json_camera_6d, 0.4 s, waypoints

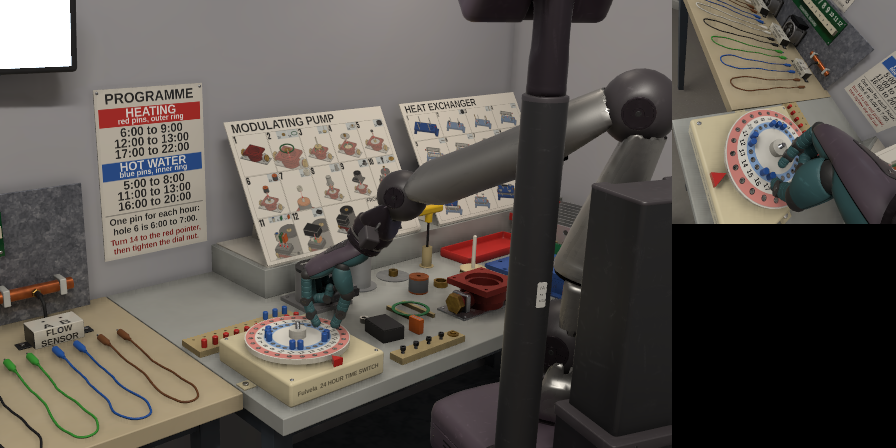R -16 151 1267, -1 96 28, -97 -8 25, 6, tips 15 32 124, 16 62 126, 7 43 68, -10 43 61, -22 41 55. Base. Camera 585, 1 -96 -28
{"arm": {"position": [-0.016, 0.151, 1.267], "rotation": [-0.261, 0.269, -0.927, -0.965, -0.081, 0.248], "gripper": 0.006, "thumb": [0.015, 0.032, 0.124], "index": [0.016, 0.062, 0.126], "middle": [0.007, 0.043, 0.068], "ring": [-0.010, 0.043, 0.061], "little": [-0.022, 0.041, 0.055]}, "base": [0.000, 0.000, 0.000]}

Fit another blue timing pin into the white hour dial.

{"arm": {"position": [-0.095, 0.095, 1.374], "rotation": [-0.395, 0.261, -0.881, -0.919, -0.123, 0.375], "gripper": 0.006, "thumb": [0.015, 0.031, 0.124], "index": [0.015, 0.062, 0.126], "middle": [0.006, 0.042, 0.072], "ring": [-0.010, 0.040, 0.066], "little": [-0.021, 0.039, 0.060]}, "base": [0.000, 0.000, 0.000]}
